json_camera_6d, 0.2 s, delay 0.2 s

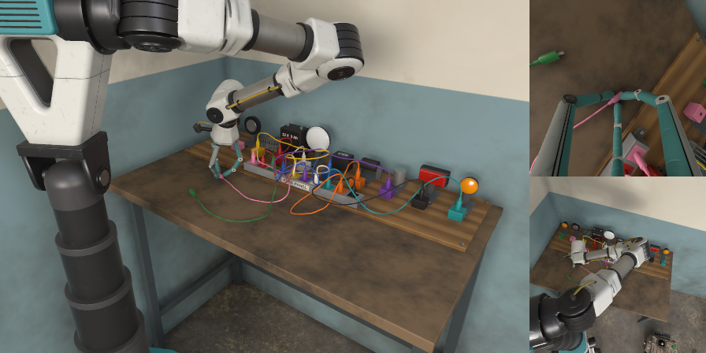R -144 -12 1323, -16 71 68, 49 -55 68, 15, tips 0 -15 200, 10 6 197, -13 7 199. Base. Camera 608, -1 -89 -46
{"arm": {"position": [-0.144, -0.012, 1.323], "rotation": [-0.859, -0.442, 0.258, 0.486, -0.546, 0.683], "gripper": 0.015, "thumb": [0.000, -0.015, 0.200], "index": [0.010, 0.006, 0.197], "middle": [-0.013, 0.007, 0.199]}, "base": [0.000, 0.000, 0.000]}

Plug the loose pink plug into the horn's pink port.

{"arm": {"position": [-0.145, -0.009, 1.327], "rotation": [-0.859, -0.439, 0.263, 0.486, -0.542, 0.686], "gripper": 0.020, "thumb": [0.000, -0.015, 0.200], "index": [0.016, 0.010, 0.201], "middle": [-0.014, 0.008, 0.199]}, "base": [0.000, 0.000, 0.000]}
